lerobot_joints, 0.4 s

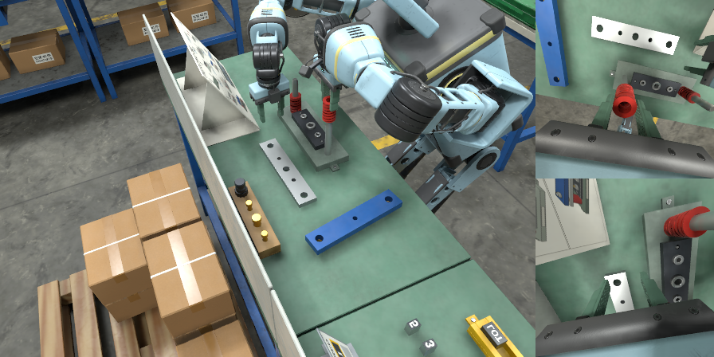R joints 137 25 -105 99 -75 81 -29, 498 -92 951, -1 -1 -100, -99 -15 1, 52. L joints 149 25 -90 115 119 -90 96, 370 56 1074, 0 0 -100, 11 -99 0, 36. Torso joints 382. Base. Camera 744 922 1811, -14 -66 -74, -96 28 -7
{"right_j1.pos": 136.6, "right_j2.pos": 25.1, "right_j3.pos": -105.0, "right_j4.pos": 98.7, "right_j5.pos": -74.8, "right_j6.pos": 81.1, "right_j7.pos": -28.5, "right_grip.pos": 48, "left_j1.pos": 148.5, "left_j2.pos": 24.7, "left_j3.pos": -90.5, "left_j4.pos": 114.7, "left_j5.pos": 119.3, "left_j6.pos": -89.5, "left_j7.pos": 96.1, "left_grip.pos": 33, "t1.pos": 382.2, "forward.pos": 0.0, "left.pos": 0.0, "turn_left.pos": 0.0}

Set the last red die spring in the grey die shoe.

{"right_j1.pos": 136.6, "right_j2.pos": 25.1, "right_j3.pos": -105.0, "right_j4.pos": 98.7, "right_j5.pos": -74.8, "right_j6.pos": 81.1, "right_j7.pos": -28.5, "right_grip.pos": 48, "left_j1.pos": 145.7, "left_j2.pos": 24.9, "left_j3.pos": -92.4, "left_j4.pos": 117.2, "left_j5.pos": 116.1, "left_j6.pos": -86.9, "left_j7.pos": 97.9, "left_grip.pos": 0, "t1.pos": 382.2, "forward.pos": -0.1, "left.pos": 0.0, "turn_left.pos": 0.0}
